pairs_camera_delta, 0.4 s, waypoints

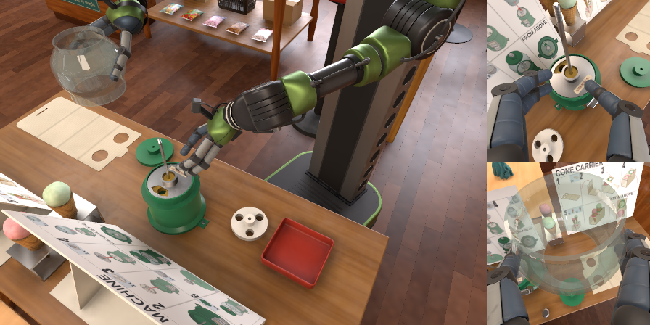R -317 -219 723, -57 82 4, -71 -52 47, 126, tips 0 -77 144, 12 78 145, -12 74 146. L -126 -8 732, -72 61 33, -14 -60 79, 46, tips 0 31 145, 12 -31 146, -12 -31 146. Base. Camera 1502, 0 -67 -75

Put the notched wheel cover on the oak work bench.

R: position x=+0 y=+0 z=+0 rotation rx=+0.0 ry=+0.0 rz=+0.2 grip=-6 thumb thumb_x=+0 thumb_y=+47 thumb_z=+8 index index_x=+0 index_y=-44 index_z=+9 middle middle_x=+0 middle_y=-40 middle_z=+7 | L: position x=-9 y=-1 z=+5 rotation rx=-0.6 ry=-2.4 rz=+1.5 grip=-3 thumb thumb_x=+0 thumb_y=-1 thumb_z=+1 index index_x=+0 index_y=+1 index_z=+0 middle middle_x=+0 middle_y=+1 middle_z=+0 | base forward=+0 left=+0 turn_left=+0.0
